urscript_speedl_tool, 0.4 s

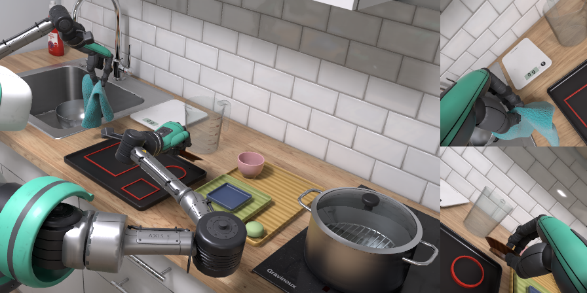R -54 673 1189, 33 81 48, 43 -59 68, 0, tips 15 42 122, 24 57 124, 6 55 124, -10 43 56, -22 41 51. L -299 594 1418, 0 100 0, -72 0 -70, 2, tips 9 -34 124, 23 -49 125, 5 -54 125, -10 -43 56, -22 -42 51. Base. Camera 779, 4 48 88, 100 -8 0

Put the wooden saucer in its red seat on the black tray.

speedl(in_tool([0.070, -0.056, 0.033, -0.12, -0.01, 0.07]), a=5) # right
rq_move(255) # right
set_thumb([0.000, 0.000, 0.000]) # right
set_index([0.000, 0.000, 0.000]) # right
set_middle([0.000, 0.000, 0.000]) # right
set_ring([0.000, 0.000, 0.000]) # right
set_little([0.000, 0.000, 0.000]) # right
speedl(in_tool([0.000, 0.000, 0.000, 0.00, 0.00, 0.00]), a=5) # left
rq_move(254) # left
set_thumb([0.000, 0.000, 0.000]) # left
set_index([0.000, 0.000, 0.000]) # left
set_middle([0.000, 0.000, 0.000]) # left
set_ring([0.000, 0.000, 0.000]) # left
set_little([0.000, 0.000, 0.000]) # left
set_base([0.000, 0.000, 0.000])
